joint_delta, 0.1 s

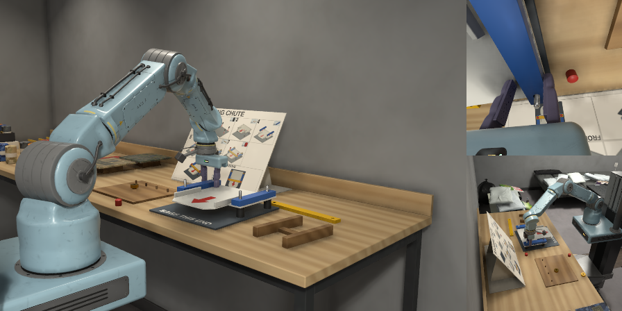R joints -17 56 10 68 -27 66 7, 661 246 57, 0 1 -100, -5 100 1, 42. Torso joints 488. Base. Camera -348 -861 379, 71 69 -16, 70 -71 1

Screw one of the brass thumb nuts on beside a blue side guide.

R499491503498495514483500 B500500500
